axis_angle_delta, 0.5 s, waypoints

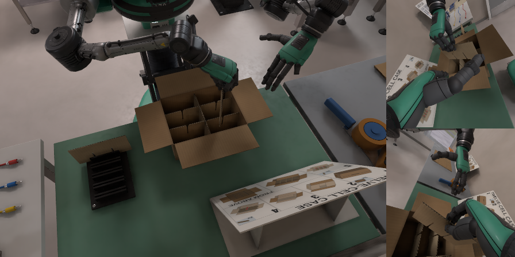R 504 97 224, 2 6 -100, 36 93 6, 0, tips 15 40 124, 24 54 125, 6 53 126, -10 42 56, -22 42 51. L 501 293 218, -1 -1 -100, -43 90 0, 66, tips 115 -41 51, 23 -120 117, 4 -123 122, -14 -121 116, -17 -40 55. Base. Camera 965 -134 812, -50 15 -85, 30 95 -1

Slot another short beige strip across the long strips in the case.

right position: -0.3 -0.1 -2.3; rotation: -0.01 -0.08 1.00 8.5; thumb: 0.1 1.2 -0.5; index: -0.1 -0.6 -0.2; middle: 0.0 -0.6 -0.3; ring: 0.0 0.0 0.0; little: 0.0 0.0 0.0
left position: 0.0 0.0 0.0; gripper: 6.6; thumb: 0.0 0.0 0.0; index: 0.0 0.0 0.0; middle: 0.0 0.0 0.0; ring: 0.0 0.0 0.0; little: 0.0 0.0 0.0
base: 0.0 0.0 0.0
